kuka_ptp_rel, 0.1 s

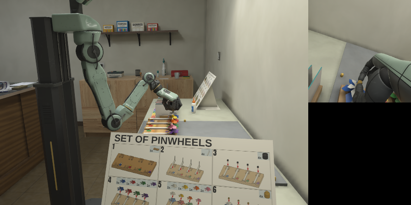R joints -37 9 129 -29 -103 48, 519 225 98, 14 17 -98, 92 -39 6, 1, tips 23 42 128, 25 69 130, 8 54 76, -14 51 67. Torso joints 566. Base. Camera 476 -1281 498, -5 97 -22, 100 5 -2

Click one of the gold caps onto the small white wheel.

PTP_REL {A1 0.01, A2 -0.15, A3 -0.13, A4 0.03, A5 0.24, A6 0.13}
GRIP(0.0)
